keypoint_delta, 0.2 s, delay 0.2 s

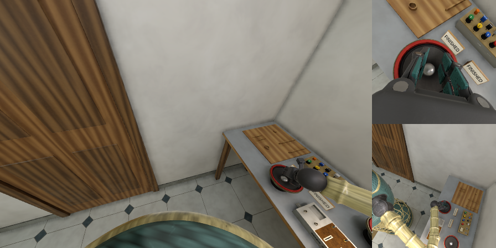R 582 663 346, 39 77 51, 79 1 -62, 33. Base. Camera 775, 0 65 76, 100 0 0

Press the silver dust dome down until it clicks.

R525433463490502516535501456 B500500500
